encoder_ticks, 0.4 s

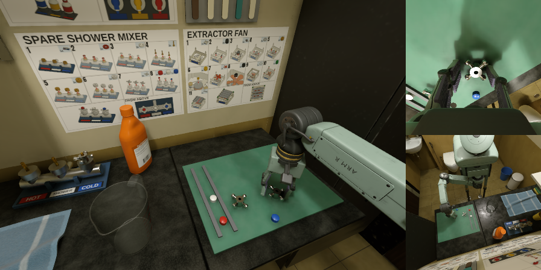R joints 103 102 -80 111 -75 95 -136, 536 -325 33, 0 0 -100, -57 -82 0, 55. Torso joints 601. Base. Head -13 34. Camera 242 -21 488, 80 -19 -57, -23 -97 0
3226,3207,1139,3311,1194,3129,502,55,601,0,0,2048,1894,2439

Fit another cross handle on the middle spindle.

3226,3203,1134,3314,1188,3125,502,55,601,0,0,2048,1896,2439
